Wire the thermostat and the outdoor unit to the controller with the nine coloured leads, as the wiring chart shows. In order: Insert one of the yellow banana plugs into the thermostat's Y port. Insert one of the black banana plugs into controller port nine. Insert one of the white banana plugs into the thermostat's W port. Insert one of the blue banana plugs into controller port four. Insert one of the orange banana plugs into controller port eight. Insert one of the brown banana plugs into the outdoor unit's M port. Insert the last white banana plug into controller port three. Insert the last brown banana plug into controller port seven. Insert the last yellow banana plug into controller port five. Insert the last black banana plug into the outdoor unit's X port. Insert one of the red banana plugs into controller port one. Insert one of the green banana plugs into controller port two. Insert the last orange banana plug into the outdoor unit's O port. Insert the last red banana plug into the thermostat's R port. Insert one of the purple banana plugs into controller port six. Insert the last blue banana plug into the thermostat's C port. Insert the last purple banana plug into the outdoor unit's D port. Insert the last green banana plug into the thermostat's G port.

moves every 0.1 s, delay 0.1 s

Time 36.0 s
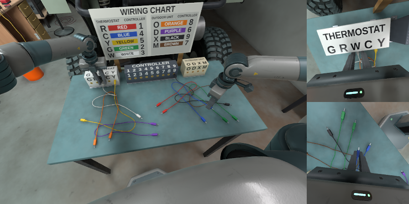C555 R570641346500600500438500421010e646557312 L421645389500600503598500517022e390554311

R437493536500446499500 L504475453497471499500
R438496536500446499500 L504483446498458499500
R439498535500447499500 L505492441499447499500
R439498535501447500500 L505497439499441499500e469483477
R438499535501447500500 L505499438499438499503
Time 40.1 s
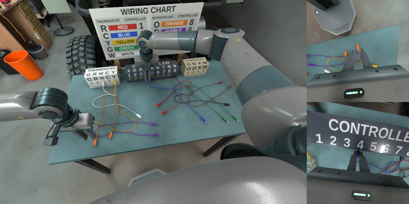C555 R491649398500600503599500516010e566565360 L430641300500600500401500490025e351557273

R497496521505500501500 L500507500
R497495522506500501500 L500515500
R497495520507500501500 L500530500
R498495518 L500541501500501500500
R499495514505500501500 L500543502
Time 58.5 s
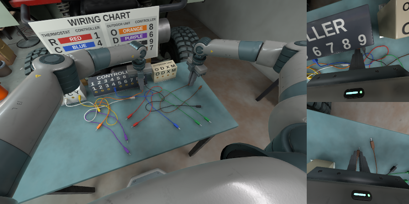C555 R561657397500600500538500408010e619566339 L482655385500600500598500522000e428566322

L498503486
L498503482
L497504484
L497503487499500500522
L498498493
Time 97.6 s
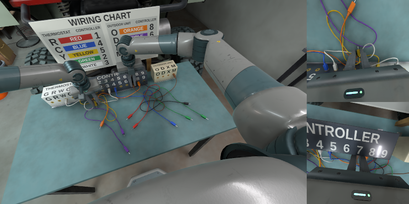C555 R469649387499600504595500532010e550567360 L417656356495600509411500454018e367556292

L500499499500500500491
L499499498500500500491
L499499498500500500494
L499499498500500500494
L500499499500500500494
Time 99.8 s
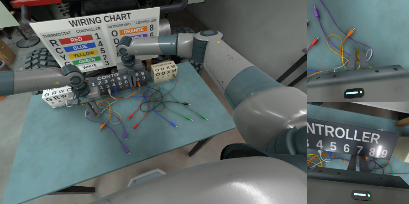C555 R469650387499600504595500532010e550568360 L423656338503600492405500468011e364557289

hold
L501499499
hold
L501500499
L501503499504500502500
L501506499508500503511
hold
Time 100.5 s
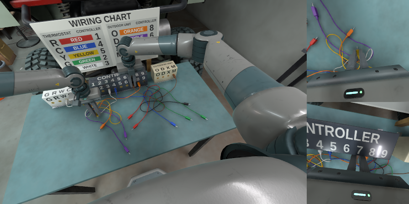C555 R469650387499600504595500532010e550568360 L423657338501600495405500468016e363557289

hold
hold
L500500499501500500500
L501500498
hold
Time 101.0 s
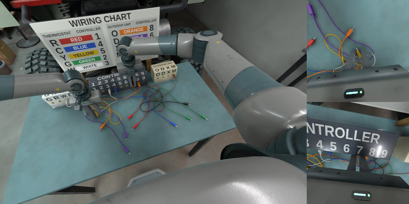C555 R469650387499600504595500532010e550568360 L423658338500600500405500468022e363557288

hold
L501499498
hold
hold
hold
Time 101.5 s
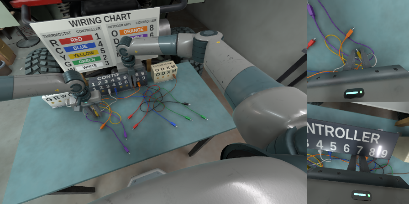C555 R469650387499600504595500532010e550568360 L423658338500600500405500468022e362558288

hold
L499500500500493500500
L499500500500485500500
L498500500500479500500
L498500500500476500500
L497500502500477500500
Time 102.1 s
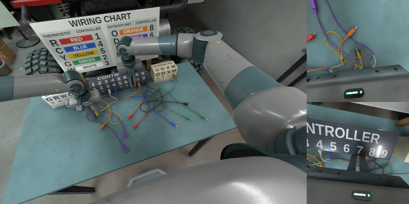C555 R469650387499600504595500532010e550568360 L422658338500600500412500452022e362559287

L497500504500479500500e501502501
L497500505500485500500e502499503
L498499505e502498503
Le502499503
hold
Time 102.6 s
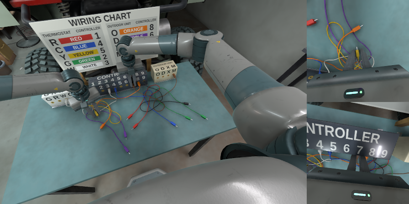C555 R469649387499600504595500532010e550567360 L421657340500600500423500436022e362557287

hold
L500499499500500501478
hold
hold
hold
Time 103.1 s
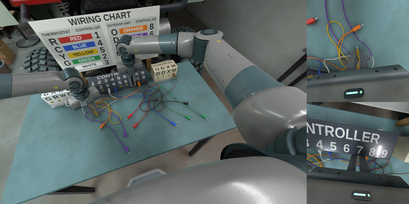C555 R469648387499600504595500532010e550567360 L421657340500600500423500436011e362557287

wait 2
R501498500500500500500 L501493500
R501498498499500500511 L501484500501501500500
L502468501501503500500
L503455502500508499500
R502494495 L508452505499521499500
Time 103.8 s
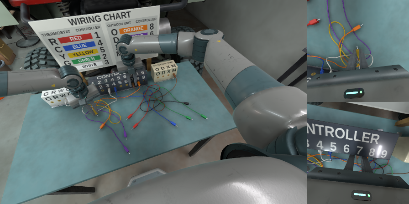C555 R469648387499600503595500532021e550567360 L421650340500600501421500438011e362553286

R504488491499501500500 L513457510499536499500
R511479484498504499500e509487502 L518471515498551500500
R520473477497510499500 L521483520498561500500
R536475474497522499500 L522493521498567500500
R552482473498534500500 L523497522499570500500
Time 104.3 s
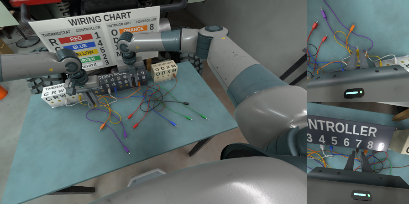C555 R474642381500600501597500524021e556563361 L427639346500600498400500495011e367548292

R564490474499545500500e542498499 L524499523499571500500e529500526
R570496475499551500503 L524499523499571501500
R573499476499553500500 L523499523499571501500
R575501477500554501500 L523499523499572501500
R574500477500555500500 L523499523500572501500
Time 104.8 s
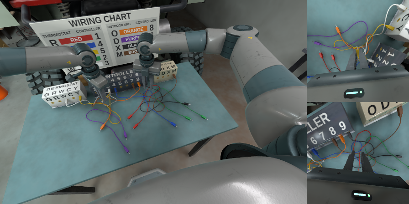C555 R498641373500600501593500462024e582563357 L435640354497600497436500577011e377548301

R574500477499555500500 L523499523500572501500
R574501477499555500500 L522499524500571502500
R573501477499555500500 L522499524500571502500
R573501477500555500500 L523499524501571502500
R571501477500554499500 L523499524501571502500
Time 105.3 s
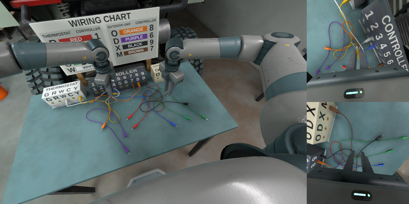C555 R526641364499600500545501411024e609564346 L444640364494600501523500597011e387549308

R566500479500549499500 L523499524502571501500e522501513
R557500481499543499500 L523500524502569501500
R544499485499533500500 L522508524502561500500
R532500489499524500500 L522516524502551499500
R522500493500515500500 L522521521502535498500
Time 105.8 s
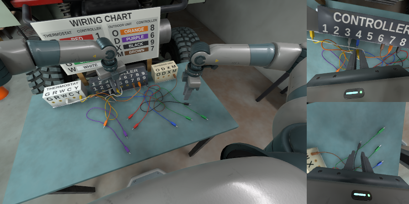C555 R548641358500600500492500400024e629563333 L448643373493600506587503549011e395551313

R514501497500509500500 L522520517503522497500
R509501499e502496499 L521514513
L522508510503507495500
hold
L522507508
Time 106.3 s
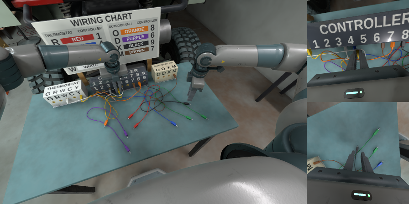C555 R551641358500600500484500401024e631561333 L448647377492599507593505535010e398554315

hold
hold
hold
hold
hold
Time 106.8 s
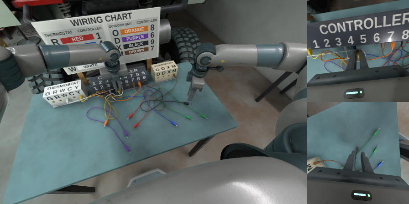C555 R551641359500600500484500401024e631561333 L448647377491599506593506535010e398554316

hold
R504501502
R505502503
hold
hold
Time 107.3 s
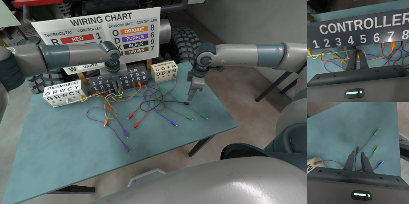C555 R551641359500600500484500401024e631561333 L448647377491599506593506536010e398554316

R503502502
hold
hold
L517503506
L511498503
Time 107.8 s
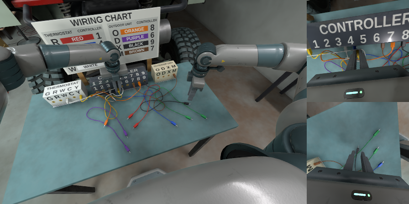C555 R551641359500600500484500401024e631561333 L448647377491599506593506535010e398554316

L500489498503503494500
L490481491502499494500
L489476482500486495500
L492474474498472495500e475484487
Re499500501 L494476468496458495500e479485487
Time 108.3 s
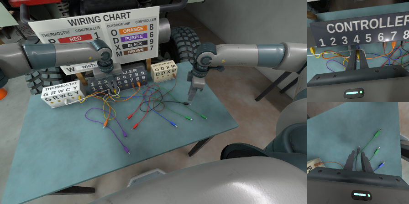C555 R551642358500600500484500401024e631561330 L443642371496600506590501544011e388550309

L493480465495450495500
L494483468496445495500
L497486473497444496500
L501488478499443497500
L504489482499443499500
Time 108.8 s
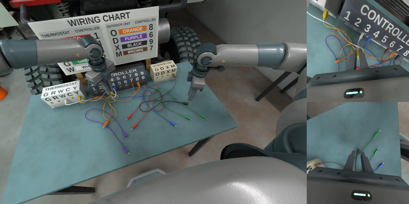C555 R551642358500600500484500401024e630561331 L442636360500600501542499591011e381546304

L506489484500443499500e499491499
L506489485499443500500
R500499499 L506490485500444500500
L505491485499446499500
L504492487500455499500
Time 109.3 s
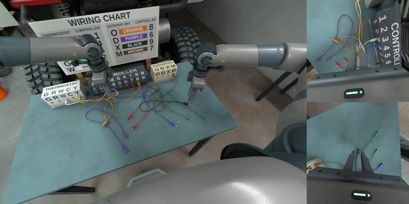C555 R551642358500600500484500401024e630561331 L444632355500600500470500595011e379543303

L503493490500465499500
L503495493500477500500
L502497495500486500500
L501498497
L500499498500497500500
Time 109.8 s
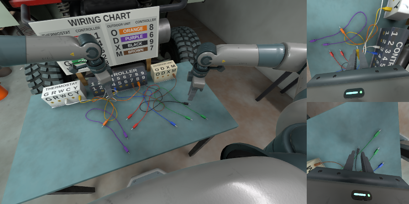C555 R551642358500600500484500401024e630561331 L445631353500600500441500580011e379542303

hold
L499499499500499500500
hold
hold
L500496496499493502500
L500493493497485504500
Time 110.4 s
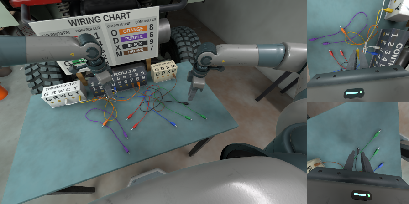C555 R551642358500600500484500401024e630561331 L445630353500600500439500579011e379542303

L501489488493474507500
L502486484490465509500e520487512
L503483482487459509500e522488513
L505481480486457508500e521489512
L506479478484456507500e517490509
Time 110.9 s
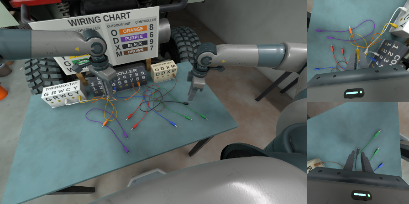C555 R551642358500600500484500401024e630561331 L445626348493599488414500551011e385537307

L508477476484458505500e513493507
L511472474484461504500
L514470472484465502500
L514470474486471501500
L512473477488477499500
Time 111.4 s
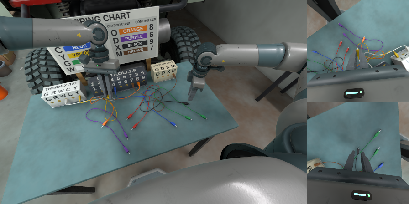C555 R551641358500600500484500401024e630561331 L449617339500594465400500501011e387533307

L508480483492484499500
L505487488495490499500
L503493493
hold
L501498498499499500500
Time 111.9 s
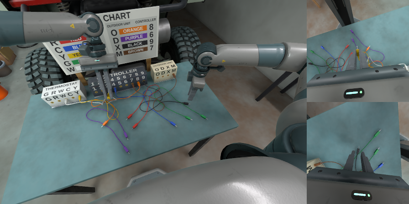C555 R551641358500600500484500401024e630561331 L452611334507590458401500483011e386532306

L500499498
hold
hold
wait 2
L498499498
hold
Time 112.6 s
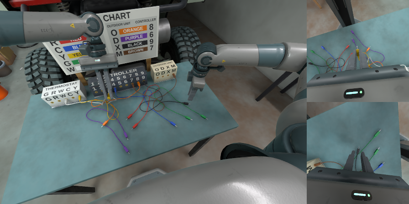C555 R551641358500600500484500401024e630561331 L452611334508590457402500482011e386532306

hold
L498499498
hold
hold
hold
L499499501501506500500
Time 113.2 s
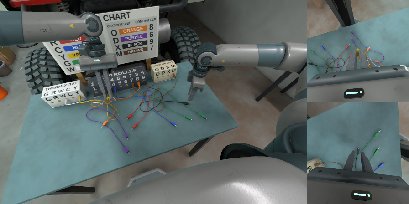C555 R551641358500600500484500401024e630561331 L452611334508590457402500482011e386532306

L498498505502514500500
L497497511504530500500
L495495518506544500500
L495494524507557499500
L495493528508565497500e530492514
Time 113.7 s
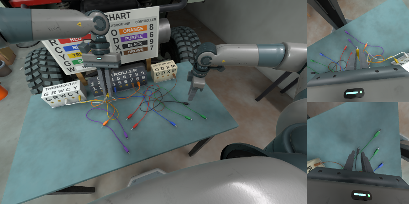C555 R551641358500600500484500401024e630561331 L451610339492592462402500521011e392531310

L496493531507570496500
L497492532507572495500
L498492533506573494500
L499493533505573493500
L501496533503573492500
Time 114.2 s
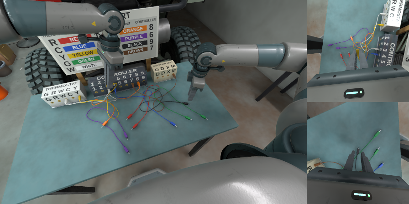C555 R551642358500600500484500401024e630561331 L450608351474596488458500591011e398529312

L503500532501573491500e487505495
L504503532499573491500
L505507531498572491500
L506509529497571492500
L506513528496570493500
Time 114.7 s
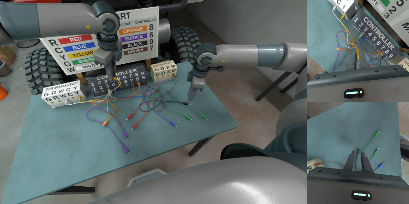C555 R551642358500600500484500401024e630561331 L451610363484598508549501587011e392533310

L505525526496563494500
L503542523495553496500
L501555519497538497500
L500562514498525498500
L499555509500514499500
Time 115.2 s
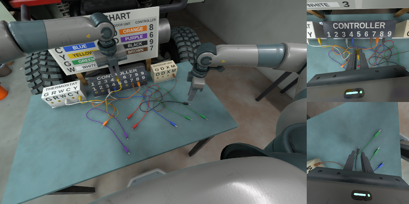C555 R551642358500600500484500401024e630561331 L453625372496600508592500539011e392545311

L499543505500508500500
L499528503
L499516501
L500508500500501500500
L500503499
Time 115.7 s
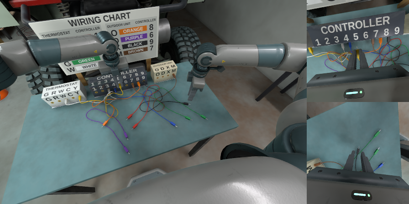C555 R551642358500600500484500401024e630561331 L453637374497600509595500532011e393553312

hold
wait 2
L499504500
L498511501
L498521503
L497528505
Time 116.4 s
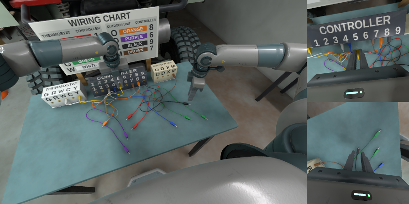C555 R551642358500600500484500401024e630561331 L453639375497600508595500532011e394555312

L497528505
L498524504
L498517502
L499510501
hold
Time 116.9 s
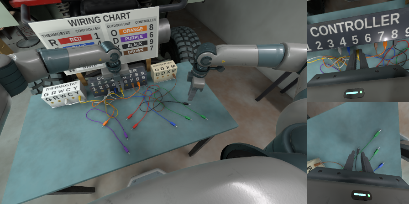C555 R551642358500600500484500401024e630561331 L452648376497600508595500532011e395560312

L499502501
L499500502
L498499504
L497499506
L497499507
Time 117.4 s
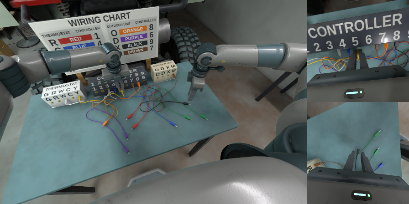C555 R551642358500600500484500401024e630561331 L452649378497600508595500532011e396561313

L497499506
hold
hold
hold
hold
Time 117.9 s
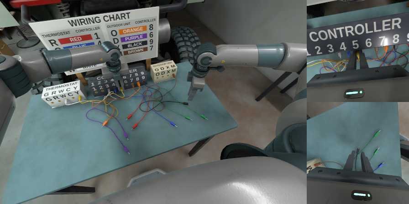C555 R551642358500600500484500401024e630561331 L451649380497600508595500532011e397561313

hold
L497499504501500500500
L496499508
L494498512503500501500
R499500500500501500497 L493497516504500501500
R497506501500502500500 L492497520506500501500
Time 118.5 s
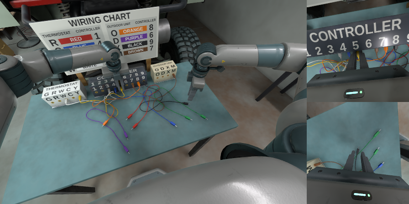C555 R550642359500600500484500401021e630561332 L451649381497600508595500532011e398561314

R496515503500504500500 L491496523507500502500
R494530505500505500500 L490496523
R494541505500506500500 L493496516
R495542504500505500500 L494497513505500501500
R496534503 L495498508504500500500
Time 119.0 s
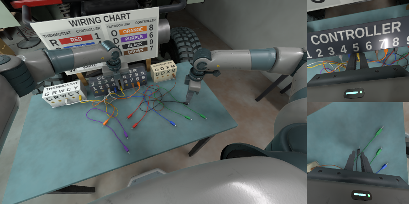C555 R549652360500600500478500402021e627566334 L450649383496600508595501532011e399562316

R498522502 L497498505503500500500
R499512500 L498499502502500500500
L498499501
R499508500501501500478
hold
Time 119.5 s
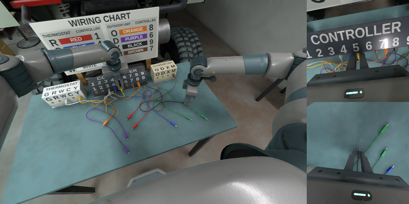C555 R549658360500600499477499403011e626568333 L450649382496600508595501532011e398561314

hold
R500500499500500500500
hold
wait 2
R499499499
hold
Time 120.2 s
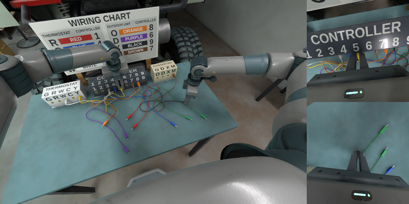C555 R549657360500600500477500403010e626568333 L450649382496600509595501532011e398561314

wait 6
R499499499500500500510 L498499501501500500510
R500499499500500500507 L499499500500500499500
L498499499
L498499498
R500500499 L498499497500500500500
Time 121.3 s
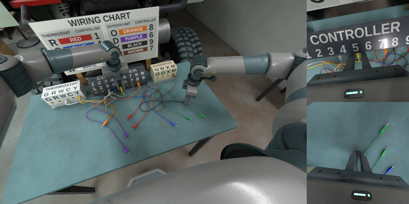C555 R548657360500600500477500403018e626568333 L451649382497600509595500532020e397561313

R497500499 L500500492499500500500
R495500500 L503500485498500500500
R494500500 L506501479496500499500
R495500500501500500482 L507501477495500498500
L506501481
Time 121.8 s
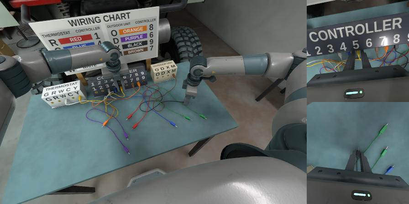C555 R548657360500600499477499403017e625569333 L451649378498600506595500532021e396562313

L504501486497500499500
L502500491
hold
hold
hold
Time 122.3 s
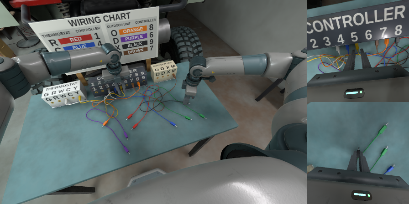C555 R547657360500600500477500403010e625569333 L453650374499600503595500532021e396562312

L499499499500500500479
hold
hold
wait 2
R499498499 L499499501
R499496499 L498499504
